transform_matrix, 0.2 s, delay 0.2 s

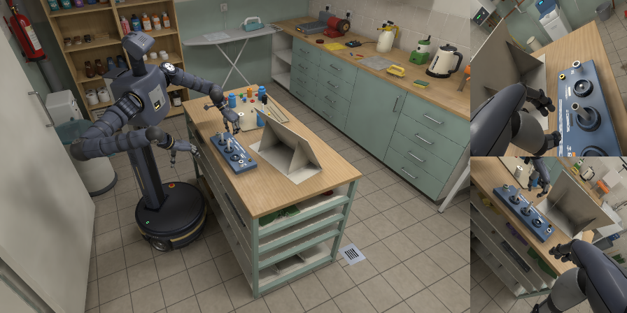R 432 -363 1093, 0 0 -100, 56 83 0, 96, tips 15 -12 123, 21 106 124, 4 106 125, -13 107 122, -28 104 102. L 524 51 986, 4 -3 -100, -92 39 -5, 33, tips 15 -23 124, 24 -70 125, 7 -71 125, -10 -41 63, -21 -39 58. Base. Camera 994 -1260 1930, -26 73 -63, 96 29 -5
right matrix: -0.826 0.564 0.005 0.432 0.564 0.826 0.002 -0.363 -0.003 0.004 -1.000 1.093; gripper: 0.096; thumb: 0.015 -0.012 0.123; index: 0.021 0.106 0.124; middle: 0.004 0.106 0.125; ring: -0.013 0.107 0.122; little: -0.028 0.104 0.102
left matrix: -0.396 -0.917 0.045 0.524 -0.918 0.395 -0.028 0.051 0.008 -0.052 -0.999 0.986; gripper: 0.033; thumb: 0.015 -0.023 0.124; index: 0.024 -0.070 0.125; middle: 0.007 -0.071 0.125; ring: -0.010 -0.041 0.063; little: -0.021 -0.039 0.058
base: 0.000 0.000 0.000

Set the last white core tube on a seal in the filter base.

right matrix: -0.826 0.564 0.005 0.432 0.564 0.826 0.001 -0.363 -0.003 0.003 -1.000 1.093
left matrix: -0.382 -0.924 0.030 0.541 -0.924 0.382 -0.023 0.151 0.010 -0.036 -0.999 0.988; gripper: 0.032; ring: -0.010 -0.040 0.065; little: -0.021 -0.039 0.060
